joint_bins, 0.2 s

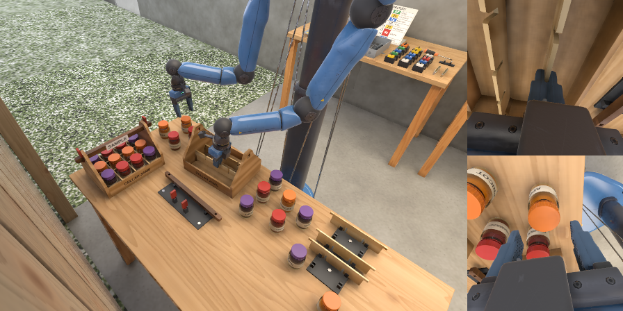R joints 47 0 100 7 -108 44, 322 -438 949, 0 18 -98, -100 -1 0, 68. L joints -40 14 72 8 -79 135, 420 -103 887, 1 -18 -98, 99 11 0, 4. Torso joints 845. Base. Camera 996 540 1759, -53 -50 -69, -69 72 1

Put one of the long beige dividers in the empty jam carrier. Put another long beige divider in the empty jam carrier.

128 128 128 128 128 128 183 128 129 120 128 135 127 1 128 128 128 128
